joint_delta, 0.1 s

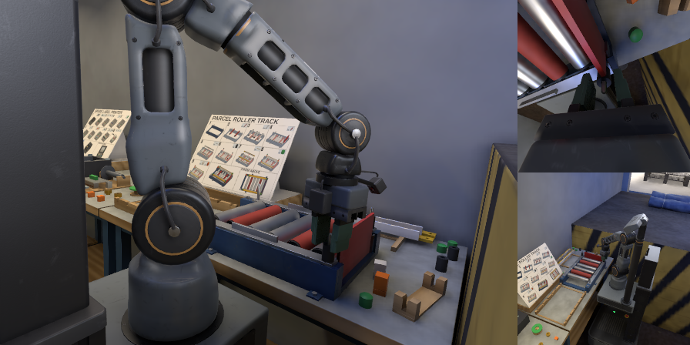R joints 40 -12 139 0 53 -25, 262 -168 101, 0 0 -100, -26 -97 0, 31. Torso joints 434. Base. Camera -223 -362 299, 79 59 -17, 60 -80 6

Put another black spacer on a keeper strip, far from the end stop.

R499496449506555513500 B500500500
